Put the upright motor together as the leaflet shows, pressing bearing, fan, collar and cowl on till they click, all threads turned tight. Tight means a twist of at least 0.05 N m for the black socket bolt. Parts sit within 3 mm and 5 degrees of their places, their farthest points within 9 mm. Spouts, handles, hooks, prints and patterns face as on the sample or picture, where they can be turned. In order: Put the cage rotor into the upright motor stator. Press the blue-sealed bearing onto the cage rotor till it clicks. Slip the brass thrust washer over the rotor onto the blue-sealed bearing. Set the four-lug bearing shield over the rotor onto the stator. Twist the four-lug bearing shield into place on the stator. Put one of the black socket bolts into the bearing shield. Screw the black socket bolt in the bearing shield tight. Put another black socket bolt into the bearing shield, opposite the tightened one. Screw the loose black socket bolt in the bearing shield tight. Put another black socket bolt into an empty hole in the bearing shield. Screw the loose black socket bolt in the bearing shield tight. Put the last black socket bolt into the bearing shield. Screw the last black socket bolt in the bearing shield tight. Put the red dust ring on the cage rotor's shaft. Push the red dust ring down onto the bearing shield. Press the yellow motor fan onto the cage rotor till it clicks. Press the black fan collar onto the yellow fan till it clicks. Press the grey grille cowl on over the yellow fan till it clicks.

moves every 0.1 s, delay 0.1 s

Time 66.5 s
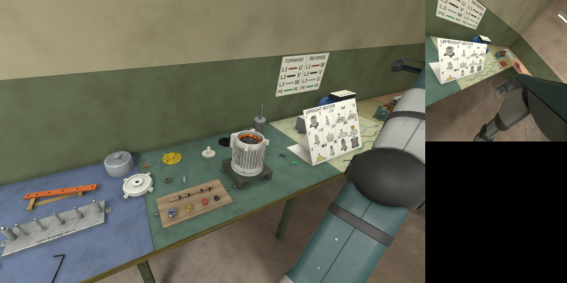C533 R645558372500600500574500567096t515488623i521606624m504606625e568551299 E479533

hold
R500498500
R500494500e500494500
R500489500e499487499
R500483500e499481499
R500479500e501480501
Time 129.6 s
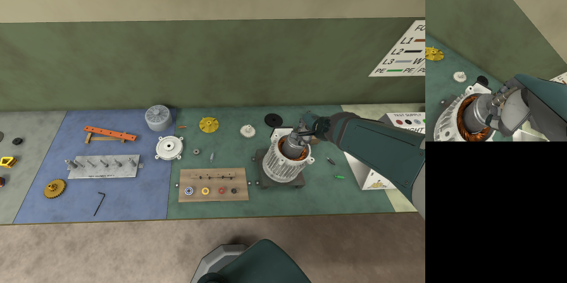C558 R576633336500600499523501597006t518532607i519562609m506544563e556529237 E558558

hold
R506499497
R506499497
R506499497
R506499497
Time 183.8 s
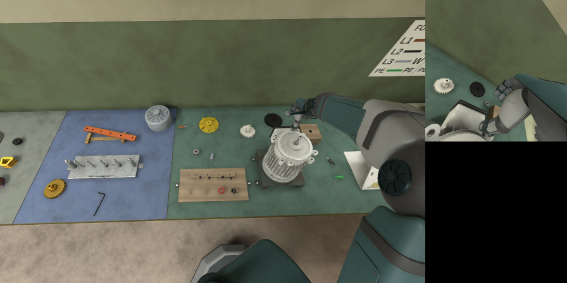C558 R582645365500600500523500597062t516508624i521586625m504585625e562545264 E558558

R508500498500501500500
R508500497500501500500
R508500497500502500500
R508500497t498499500
R507500496500501500500
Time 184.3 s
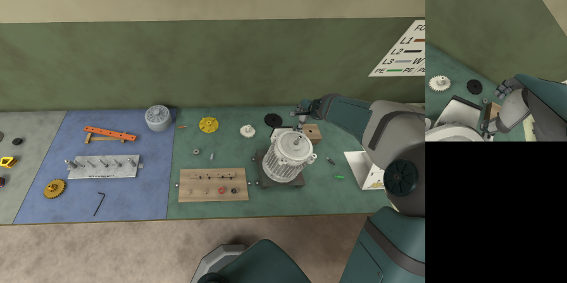C558 R586645364500600500526500597061t515510624i521586625m504585625e563545263 E558558

R507500496500501500500t498499500
R505500497t499498500
hold
hold
hold
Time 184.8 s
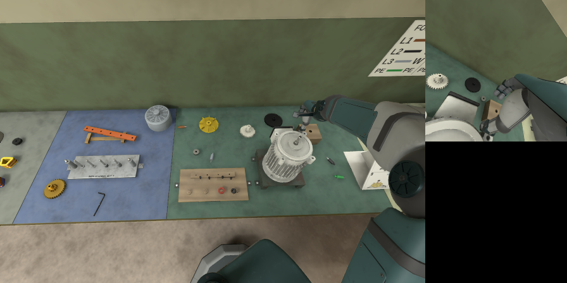C558 R588645363500600500527500596062t515509625i521586625m504585625e564545262 E558558

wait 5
R500490500
R500479500t499498499
R500467500
R500462499t501500500
R500465500t501501500
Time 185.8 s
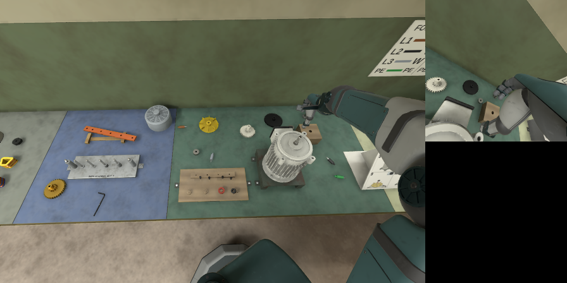C558 R588635363500600500527500596063t514507624i521586625m504585625e563542260 E558558

R500473500
R500485500
hold
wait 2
R500500500
hold
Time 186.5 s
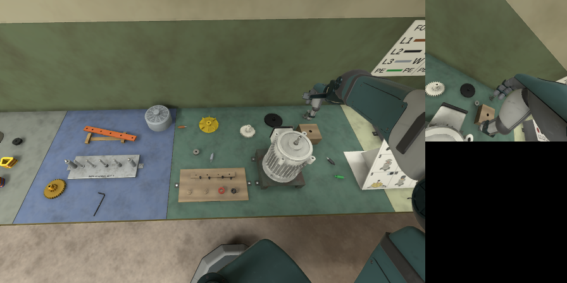C558 R588626363500600500527500596062t515508624i521586625m504585625e562539255 E558558

Rt500498501i499503501m500495499
Rt500492501i497509501m500479490
Rt500485500i495515500m501465472
Rt500483499i495515498m502467458
Ri497510498m502481466
hold
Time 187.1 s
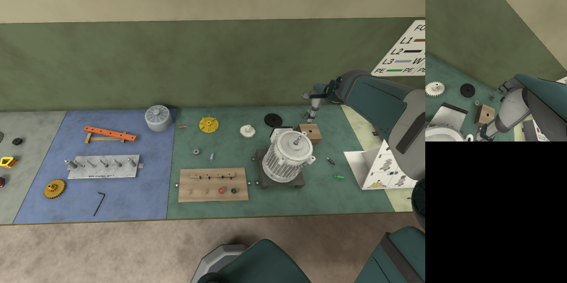C558 R588626363500600500527500596068t515492624i516603625m506547589e562539255 E558558

Rm500498493
Rm500500494
hold
hold
hold
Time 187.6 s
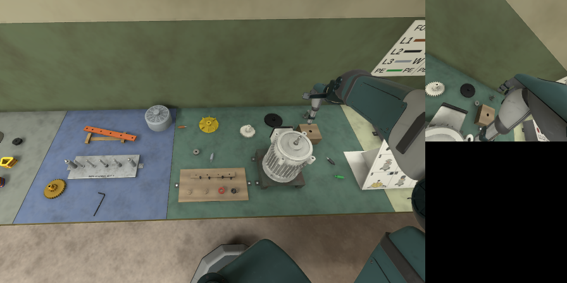C558 R588626363500600500527500596071t515488623i516606624m506544574e562539255 E558558

R499500499t501501501i500498501
R491501497500499500500t500515501i499483500
R480502493500497500500t500517499i499483499
R467502489500495500500t500514497i500487495
R458504486500493500500t500509491i501487483
R452506484500492500500t501511484i501489485
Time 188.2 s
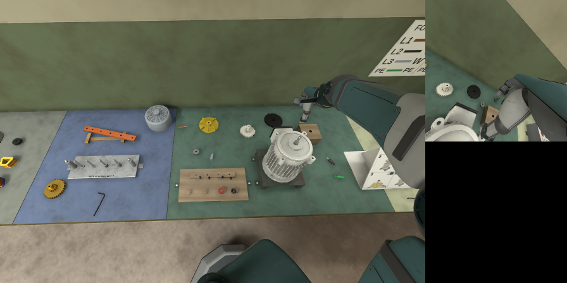C558 R578627359500600500522500598044t515506622i515586621m506544574e559537253 E558558

R449508483500491500500t501510486i501490489
R449511482500491500500t501511491i501491497
R451515481500491500500t501510497i502488500
R455522480499492500500t501512499i501489500
R459529479499492501500i501495500
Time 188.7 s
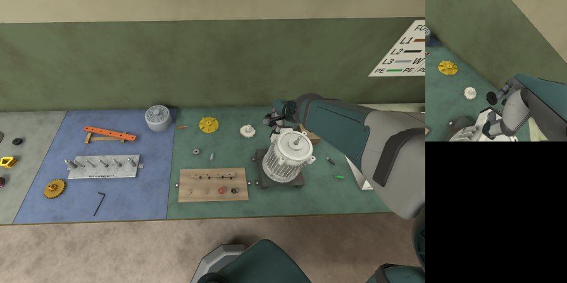C558 R553633350500600501505499600018t517523607i517567608m506544574e552533247 E558558

R464535479500493501500i500496500
R468539478500494500500t500504500
R472542478500494500500t499496500i500496499
R474543478500494500500t500499500i500499500
R475544479500495500500t500500499i500498499
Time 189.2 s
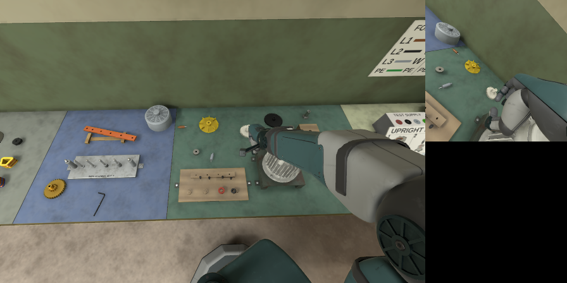C558 R536653338500600500493500600009t517529606i518561608m506544574e546535250 E558558

R477545479500495501500t501506498i501494498m500500498
R478546480500495500500t500501500i500499500m500500501
R479546481500495500500t501504499i501497499m500500499
R483543484500496500500t500500501i499503501m500500502
R486539487500497500500m500500501
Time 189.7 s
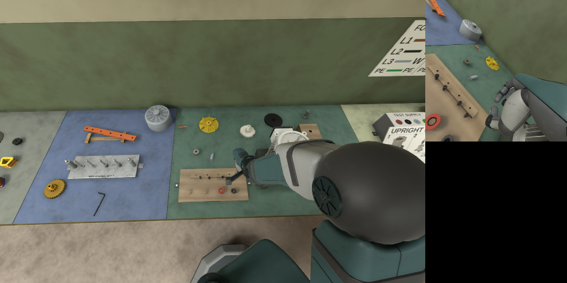C558 R525677328500600500483500599003t518533605i519559607m506544573e540543262 E558558

R491530492500498500500i499503501
R495521496500499500500
R498510498
hold
hold
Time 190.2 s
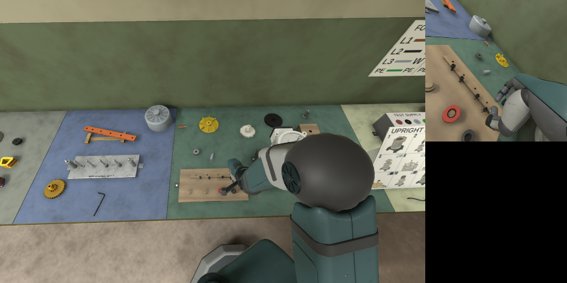C558 R522689325500600500481500598005t518532606i518562608m506544574e536553271 E558558

R500500500
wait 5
R500506500
R500512499
R500515499
R500514500
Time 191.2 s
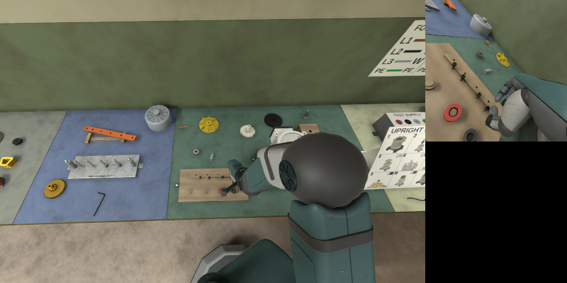C558 R522692325500600500481500598005t518532606i518562608m506544574e536555273 E558558

R500513500
R500512500
R500507500
hold
R500500500
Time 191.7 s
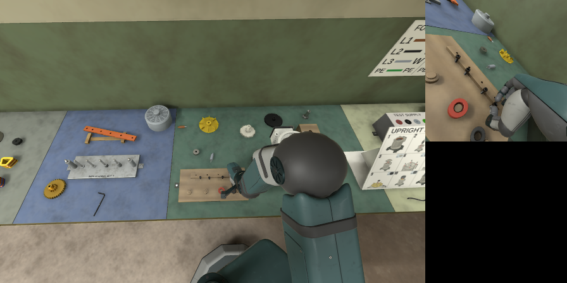C558 R522698325500600500481500598005t518532606i518562608m506544574e535560277 E558558

hold
Rt500505500i501495500
hold
Ri500495500
Rt500500501i500497500
Rt500499499i500498498m500500499
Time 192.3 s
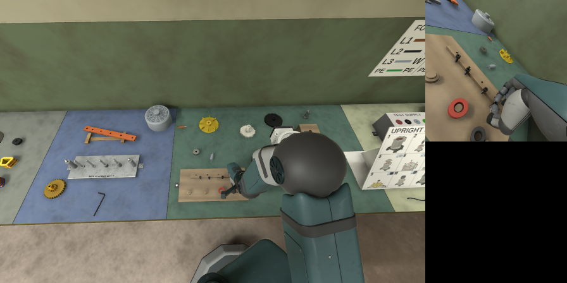C558 R522698325500600500481500598000t518536606i519558608m506543574e535560277 E558558

Rt501502498i501496497m500500497
Rt501505496i501495496
Ri501496498m500500497
Rt500505498i501495498m500500497
Rm500500497
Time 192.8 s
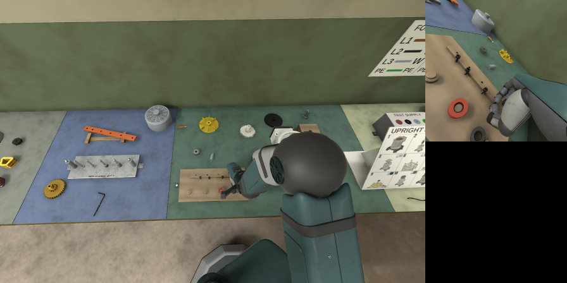C558 R522698325500600500481500598000t518536605i519556607m506544571e535560277 E558558

Ri501495498m500500497
Rm500500497
R500498500t500505498i500495498m500500497
R500495500
R500493500t501506497i501495498m500500497
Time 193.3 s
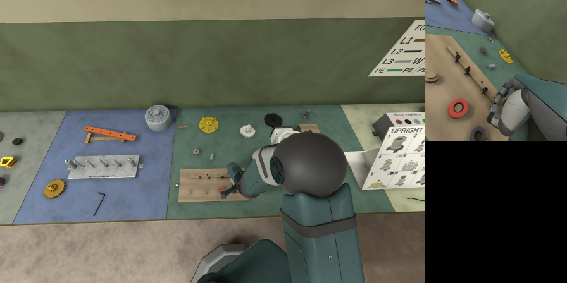C558 R522698325500600500481500598000t518537606i519554607m506544566e535560277 E558558

R500492499t501504498i501497499m500501498
R500487499t500503499i500498500
R500480500m500501501
R500472500i500498499
R500465500m500500502
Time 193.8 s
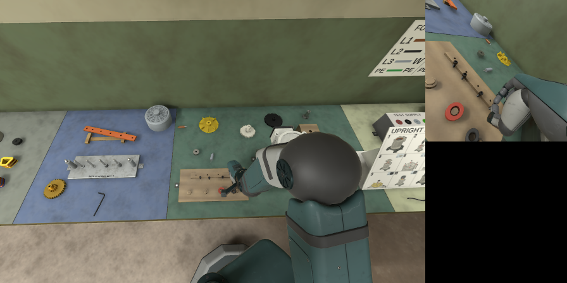C558 R522692325500600500481500598000t518537606i519554608m506545564e536554273 E558558

R500458499
R500452500
R500448500t501504498i501496498
R500447500
R500447500
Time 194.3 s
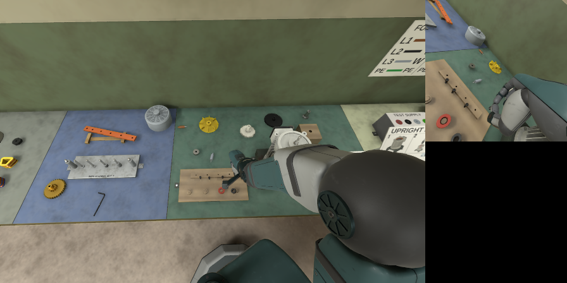C558 R522668325500600500481500598000t518537606i519554608m506544565e539539256 E558558

R500447500
R500446500t500504498m500500501
R500446500t500505498
R500448500i500495498m501500500
R500452500t501506497i501494497m500500499
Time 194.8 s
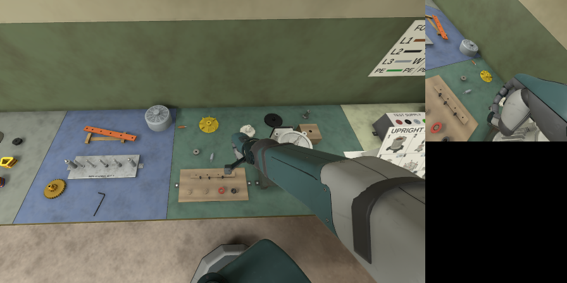C558 R522640325500600501481499598000t518537606i519554608m506544566e544528233 E558558

R500458500t501507497m500500498
R500464500
R500472500
R500480500t501506497m500501498
R500490500t500504498i500496498
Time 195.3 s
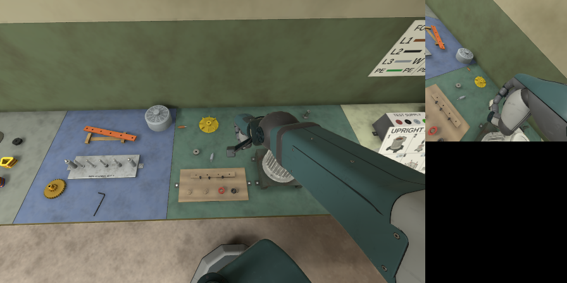C558 R522619325500600500481500598000t518537607i519554609m507544564e547525220 E558558

Rt500503498m500500501
hold
Rm500499502
R500500500
B504500497
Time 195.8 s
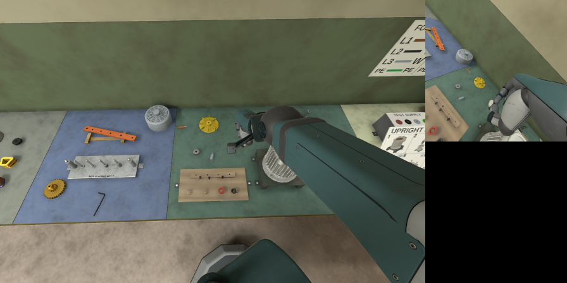C558 R522616325500600500481500598000t518537606i519554609m507545565e547525219 E558558

B511500492
R501500501 B519500486
B527500480
B535499475
R501500500 B541499469
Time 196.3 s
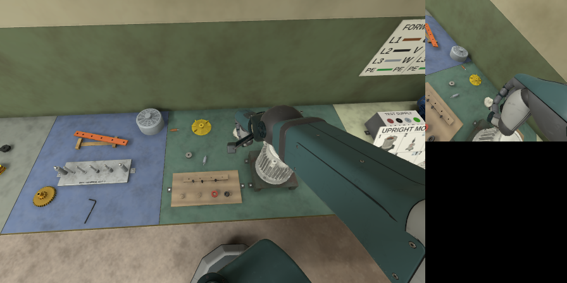C558 R522616325500600500481500598000t518537606i519554609m507544565e547525219 E558558

B547498466
B554498462
B559498459
B563497456
B567497452
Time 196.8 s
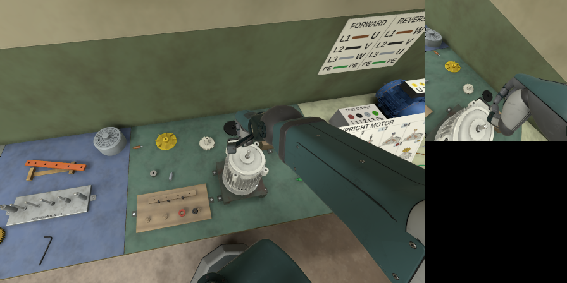C558 R522616325500600500481500598000t518537606i519554609m507544565e547525219 E558558

B570497451
B571497450
B572496449
B573496449
B572496450
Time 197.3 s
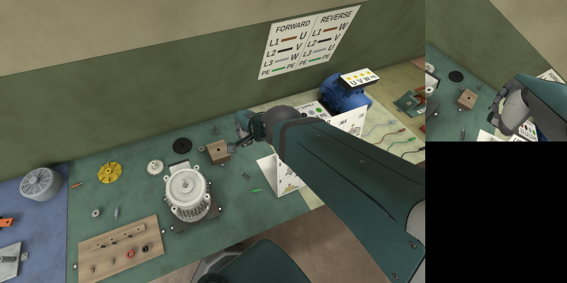C558 R522616325500600500481500598000t518537606i519554609m507544565e547525219 E558558

B570497452
B567497454
B564497455
B559497458
B555498462
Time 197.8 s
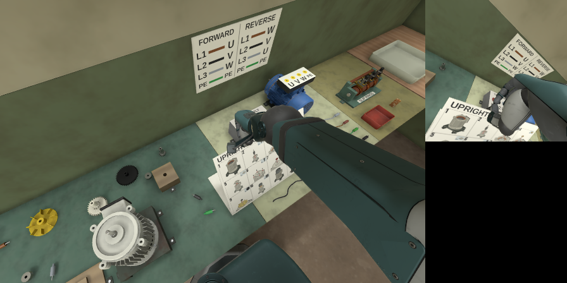C558 R522616325500600500481500598000t518537606i519554609m507544565e547525219 E558558

B549498467
B543498470
B536499475
B528499481
B521499486
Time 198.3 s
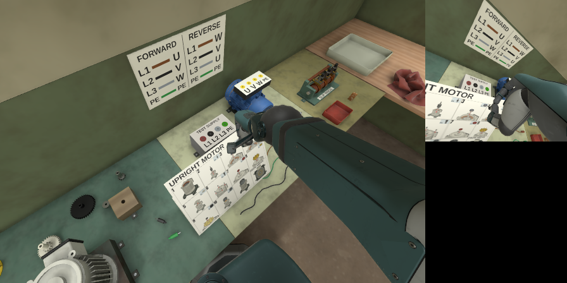C558 R522616325500600500481500598000t518537606i519554609m507544565e546525219 E558558

B513499491
R499500499
B500499502
B500499509
B500499519
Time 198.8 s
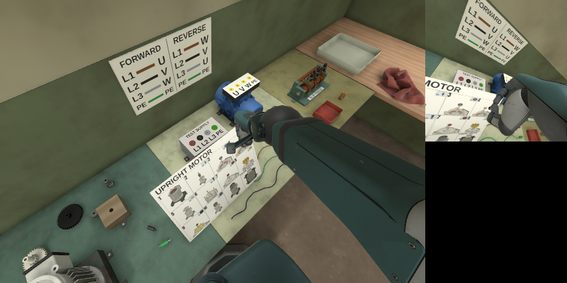C558 R522616325500600500481500598000t518537606i519554609m507544565e547525219 E558558

B500499528
B500499536
B500499544
R500500500 B500499552
B500499558
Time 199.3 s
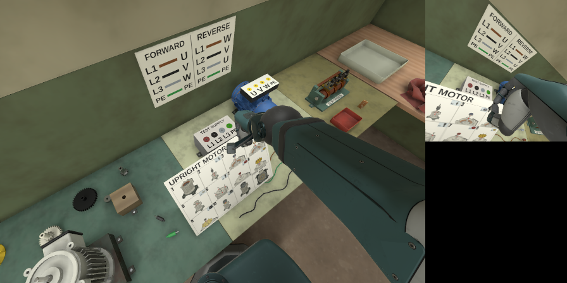C558 R522616325500600500481500598000t518537606i519554609m507544565e547525219 E558558

R499499500 B500499563
R499499500500499500500 B500499569
B501499574
B501499578
B501499581
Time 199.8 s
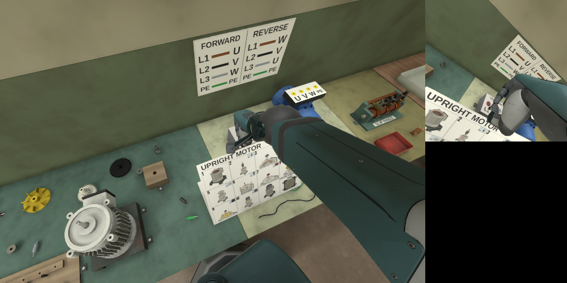C558 R521616325500600500480500598000t518537606i519554608m507544565e547525219 E558558

B500499583
R499500499500500500500 B500499584
B501499583
B501499583
R501500500 B501499583
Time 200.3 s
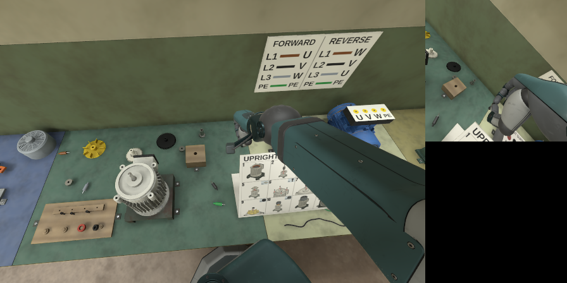C558 R521616325500600500480500598000t518537606i519554608m507544565e547525219 E558558

B501499580
B501499577
B501499573
B501499568
B501499562
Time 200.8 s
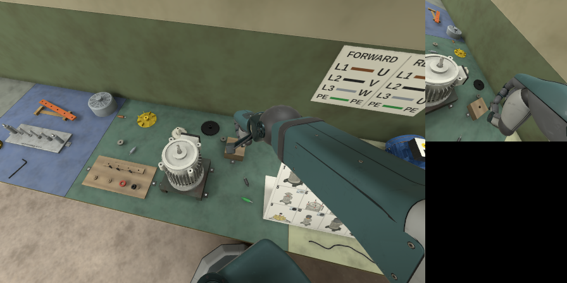C558 R521616325500600500480500598000t518537606i519554608m507544565e547525219 E558558

B501499556
R501500500 B501498549
B501498542
B501498535
B501498527
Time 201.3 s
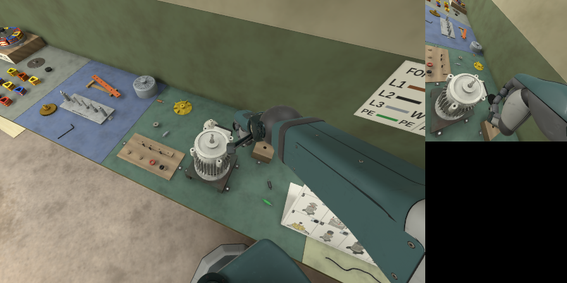C558 R522616325500600500480500598000t518537606i519554608m507544565e547525219 E558558

B501498518
B501498509
R501499500
hold
hold
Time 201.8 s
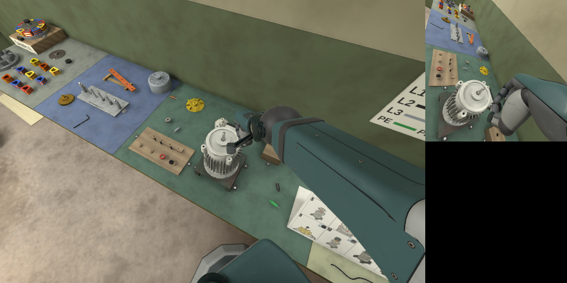C558 R522616325500600500480500598000t518537606i519554608m507544565e547525219 E558558

hold
R501505506500501500500 B500500500
R501510513
R501516520500501500500
R501521524500502500500
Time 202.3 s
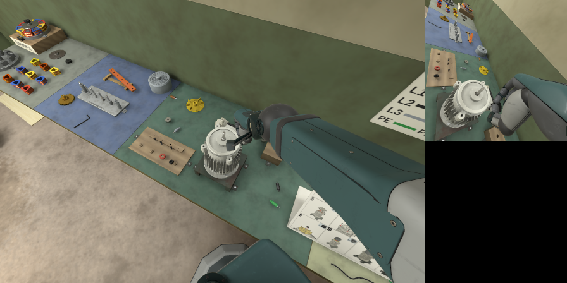C558 R522619328500600500481500598000t518537606i519554608m507544565e546525223 E558558

R501525526
R498527526m500500501
R495527519t500504498
R495525510501499500500t500505497i501495497m500501499
R497519503m500501498
